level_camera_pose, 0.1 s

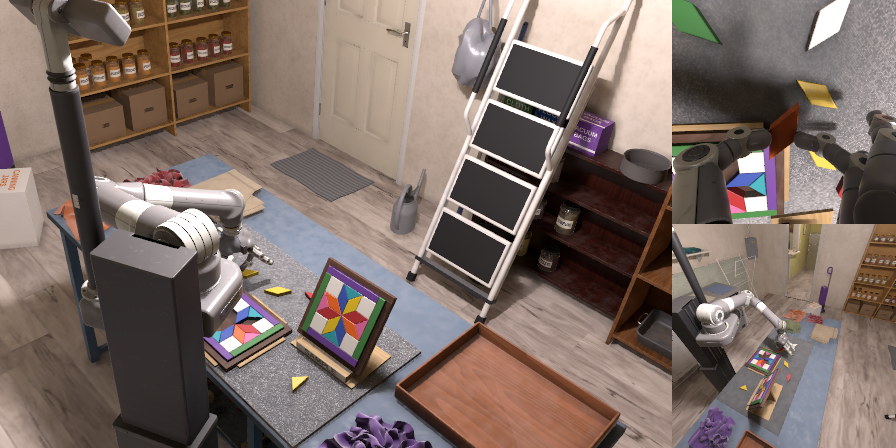R -242 1349 1648, 5 100 6, 75 -7 65, 27, tips 0 -28 158, 30 111 167, 0 22 160, -30 113 167. Base. Camera 1435, 3 57 82, 100 -6 0
R439837662505600506575493565027t500500500i500500500m500500500r500500500 B500500500

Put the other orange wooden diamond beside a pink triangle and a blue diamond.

R439839647504600504574494567012t500502499m500497499r500504497
